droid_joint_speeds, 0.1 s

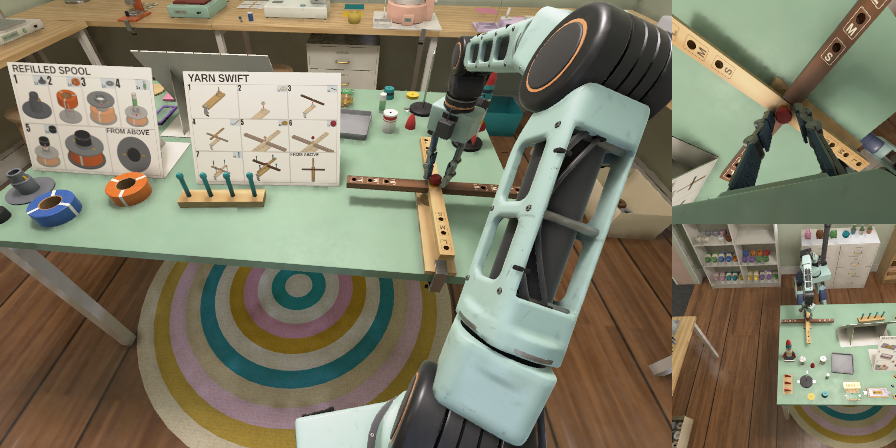R joints 39 43 26 73 -19 68 -140, 574 -232 101, 0 1 -100, -79 -62 0, 37. Torso joints 262. Base. Camera -2 122 597, 67 -11 -74, -16 -99 0

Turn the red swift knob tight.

[-0.25, -0.07, -0.41, -0.02, 0.30, -0.03, 1.66, 0.89, 0.000, 0.000, 0.000, 0.00]
